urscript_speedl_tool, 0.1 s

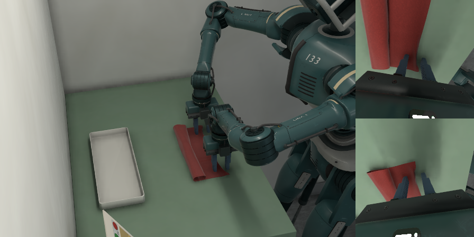R 59 1086 1517, 1 100 1, 98 -1 21, 34. L 112 1086 1306, 0 100 1, 98 0 20, 32. Base. Camera 1099, -2 56 83, 100 3 0

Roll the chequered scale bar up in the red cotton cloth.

speedl(in_tool([-0.004, -0.011, 0.005, 0.00, 0.00, 0.00]), a=5) # right
rq_move(200) # right
speedl(in_tool([-0.002, -0.006, 0.013, 0.00, 0.00, 0.00]), a=5) # left
rq_move(199) # left
set_base([0.000, 0.000, 0.00])
